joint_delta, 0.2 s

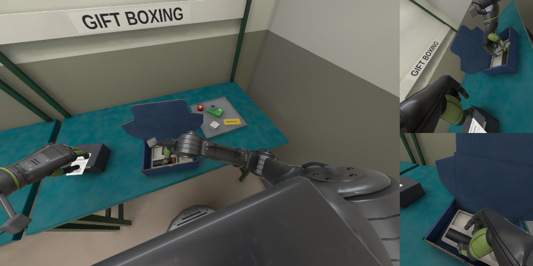R joints 28 21 -55 123 17 -86 83, 384 31 64, -8 49 -87, 98 -10 -15, 20, tips 15 23 124, 15 71 125, 7 44 73, -10 40 64, -22 39 58. L joints -6 51 18 134 72 -68 -31, 398 278 178, 41 1 -91, -55 80 -24, 13, tips 15 -27 124, 15 -66 126, 6 -44 74, -10 -40 66, -21 -39 60. Torso joints 425. Base. Head -20 53. Camera 90 -24 585, 56 -21 -80, -35 -94 0

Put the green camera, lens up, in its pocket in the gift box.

R537498517530540448507519t500482500i500518500m500500502r500500502l500500502 L501501500500501499501501t500500500i500499500m500500500r500500500l500500500 B500500500
